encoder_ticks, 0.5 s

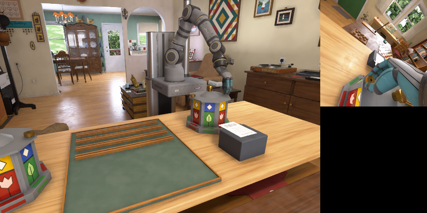R joints -40 19 -34 118 -23 14 50, 510 37 164, -1 2 -100, 95 -32 -1, 16, tips 14 24 104, 20 52 105, 5 53 105. Torso joints 581. Base. Camera 1178 -589 381, -87 38 -32, 40 92 -2
1588,2262,1656,3394,1787,2211,2617,16,14,24,104,20,52,105,5,53,105,581,0,0,2048

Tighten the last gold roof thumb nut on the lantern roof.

1472,2538,1538,3070,1949,2768,3223,2,16,37,100,18,43,102,5,46,102,582,0,0,2048
